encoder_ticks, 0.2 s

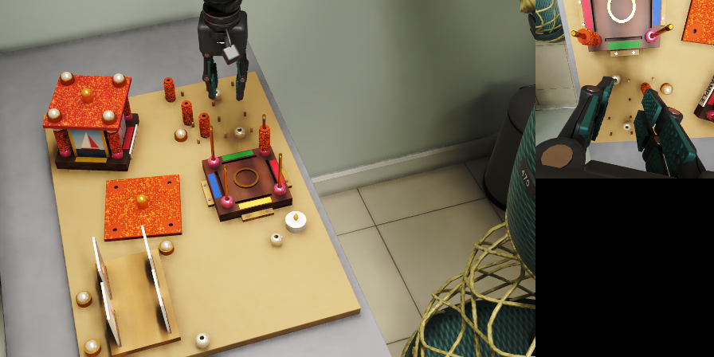R joints 141 50 33 115 -66 -66 -36, 656 -315 167, -1 1 -100, 99 -17 -1, 38. Torso joints 595. Camera 691 693 1077, -7 -64 -76, -99 11 0
3652,2612,2423,3357,1303,1292,1636,38,595

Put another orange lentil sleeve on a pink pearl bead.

3614,2621,2413,3283,1292,1295,1567,38,595
